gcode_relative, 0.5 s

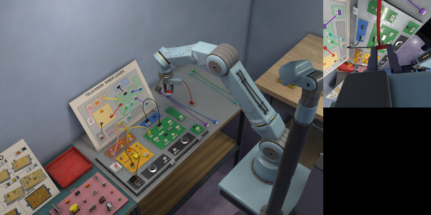R 630 47 220, 0 1 -100, -82 -57 -1, 20. Base. Camera -267 877 1343, 53 -46 -71, -71 -70 -7

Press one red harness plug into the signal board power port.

G91 G1 X-40.6 Y89.8 Z-68.8 A-9.5 B-7.4 C38.5 S0.3
